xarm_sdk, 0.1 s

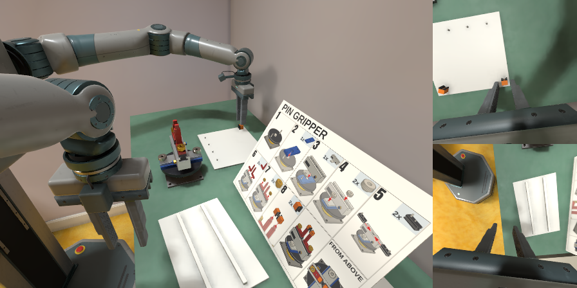R 486 -217 149, 0 0 -100, 99 10 0, 44. L 739 440 49, 0 0 -100, -32 95 0, 33. Base. Camera 666 -472 519, -4 84 -55, 100 2 -3
right.set_servo_cartesian([485.7, -217.4, 148.6, -180.0, 0.0, 95.9])
right.set_gripper_position(295)
left.set_servo_cartesian([739.3, 439.6, 49.4, -179.8, -0.2, -161.2])
left.set_gripper_position(217)
base.move(0.0, 0.0, 0.0)

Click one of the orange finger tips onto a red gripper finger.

right.set_servo_cartesian([485.7, -217.5, 148.6, -180.0, 0.0, 95.9])
left.set_servo_cartesian([739.3, 439.3, 41.1, -180.2, 0.0, -160.7])
base.move(0.0, -0.1, 0.0)
